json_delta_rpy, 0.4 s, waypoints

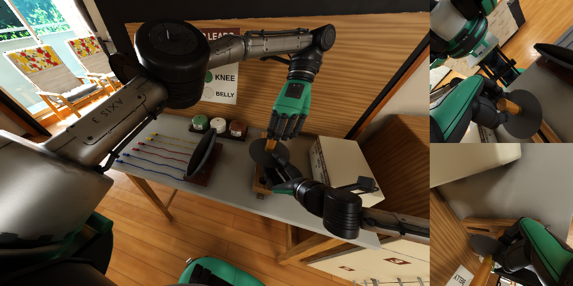R 471 -17 92, 76 64 3, 9 -6 -99, 10, tips 16 27 124, 21 53 126, 4 52 125, -12 48 122, -27 49 110. L 493 5 189, 1 0 -100, 99 -13 1, 25, tips 14 -27 125, 21 -69 126, 4 -63 125, -12 -61 121, -28 -63 110. Base. Camera 139 33 465, 64 30 -70, 38 -92 -5

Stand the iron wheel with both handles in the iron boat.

{"right": {"position": {"x": 0.8, "y": 0.0, "z": 2.3}, "rotation": {"roll": 0.1, "pitch": 0.0, "yaw": 0.0}, "grip": 0.00, "thumb": {"thumb_x": 4.3, "thumb_y": 44.6, "thumb_z": -21.2}, "index": {"index_x": -1.5, "index_y": -24.4, "index_z": -12.5}, "middle": {"middle_x": 0.6, "middle_y": -7.4, "middle_z": -3.5}, "ring": {"ring_x": 0.8, "ring_y": -4.6, "ring_z": -2.1}, "little": {"little_x": 0.3, "little_y": -0.2, "little_z": 0.0}}, "left": {"position": {"x": 0.2, "y": 54.4, "z": 34.6}, "rotation": {"roll": -0.5, "pitch": 0.2, "yaw": 30.4}, "grip": 0.47, "thumb": {"thumb_x": 1.1, "thumb_y": 9.5, "thumb_z": -0.6}, "index": {"index_x": 0.0, "index_y": -7.4, "index_z": -1.0}, "middle": {"middle_x": 0.0, "middle_y": -14.1, "middle_z": -0.4}, "ring": {"ring_x": 0.0, "ring_y": -14.5, "ring_z": 0.0}, "little": {"little_x": 0.1, "little_y": -14.8, "little_z": -0.4}}, "base": {"forward": 0.0, "left": -0.1, "turn_left": 0.0}}
